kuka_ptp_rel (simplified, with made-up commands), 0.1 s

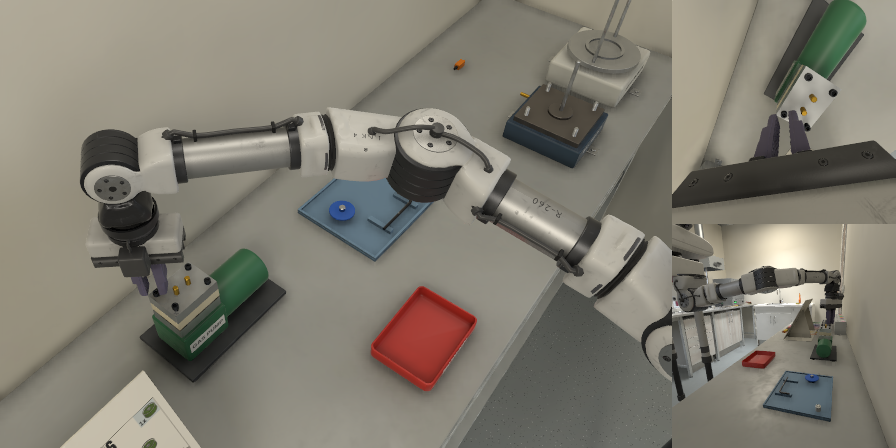R joints 5 102 -96 53 103 -92 98, 860 247 155, -1 -1 -100, -77 -64 1, 15. Torso joints 608. Base. Camera 379 533 866, 36 -55 -75, -82 -57 3

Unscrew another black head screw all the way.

PTP_REL {A1 -0.01, A2 0.96, A3 -1.94, A4 0.29, A5 1.84, A6 0.91, A7 12.05}
SET_torso({t1 -1.1})
